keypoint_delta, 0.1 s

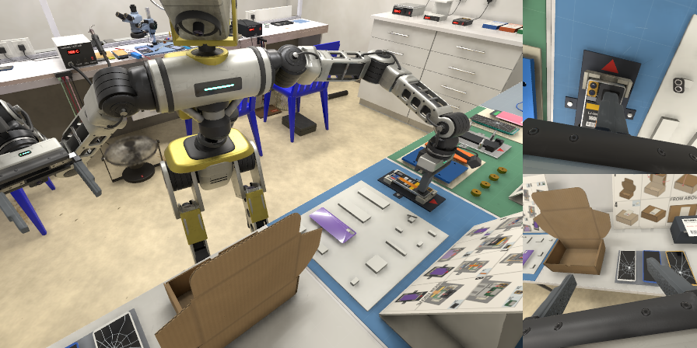R -350 358 364, 65 52 -55, -62 -5 -78, 110. L 490 569 662, 0 100 -1, -80 -1 -59, 0. Base. Camera 609, 0 62 79, 100 0 0

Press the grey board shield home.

L501504497501501502501500502 B500500500
